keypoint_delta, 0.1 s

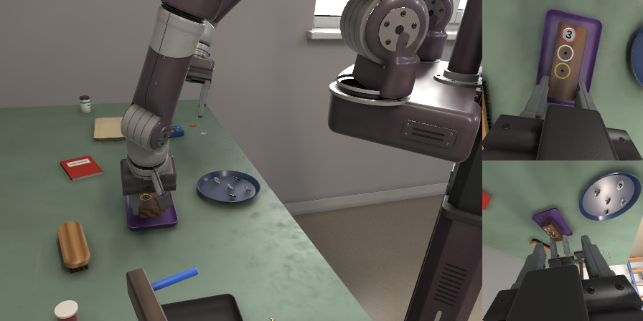R -111 308 889, -10 85 -52, 99 13 2, 60. L -159 442 686, -10 91 39, 96 -1 28, 43. Camera 484, 3 44 90, 100 -6 0

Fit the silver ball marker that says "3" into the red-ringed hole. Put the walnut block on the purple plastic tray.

R500500500 L500502501487501497512500504
